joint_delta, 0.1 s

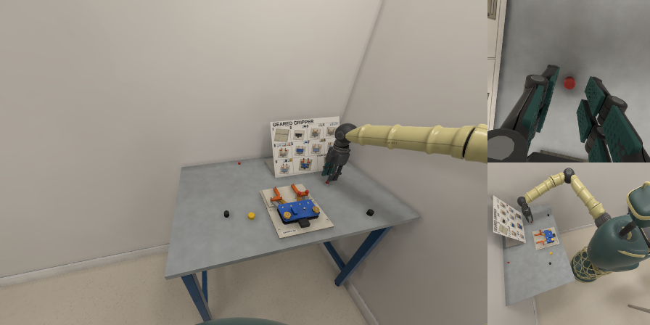R joints 121 51 46 90 110 72 104, 803 -413 52, 0 0 -100, -97 -25 0, 34. Torso joints 559. Base. Camera 139 2 576, 82 3 -57, 4 -100 0

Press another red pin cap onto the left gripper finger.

R493500497502496491502500 B500500500
